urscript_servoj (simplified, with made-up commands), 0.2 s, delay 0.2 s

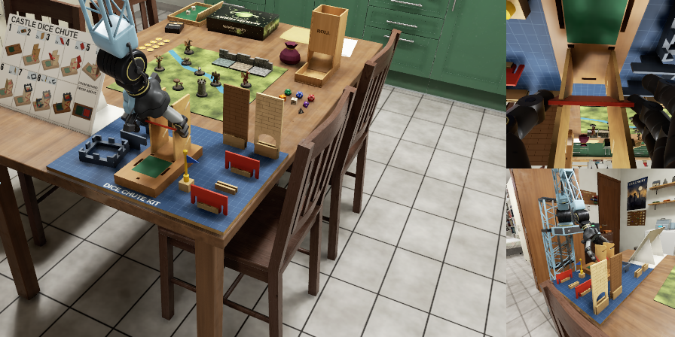R joints 40 35 18 131 -12 -14 -100, 643 -206 145, 53 -3 -85, 8 100 2, 98, tips 0 -61 175, 30 74 178, 0 60 179, -30 74 178. Torso joints 540. Base. Camera -424 -832 855, 78 27 -57, 35 -93 5
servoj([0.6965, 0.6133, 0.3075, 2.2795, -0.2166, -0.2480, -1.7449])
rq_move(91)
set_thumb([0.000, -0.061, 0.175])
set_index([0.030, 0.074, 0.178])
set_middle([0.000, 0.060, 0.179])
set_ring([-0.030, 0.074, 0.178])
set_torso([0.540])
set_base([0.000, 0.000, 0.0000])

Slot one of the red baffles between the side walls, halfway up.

servoj([0.6820, 0.6263, 0.2957, 2.2623, -0.2270, -0.2466, -1.7309])
rq_move(115)
set_thumb([0.000, -0.044, 0.175])
set_middle([0.000, 0.038, 0.179])
set_torso([0.539])
set_base([0.000, 0.000, 0.0001])
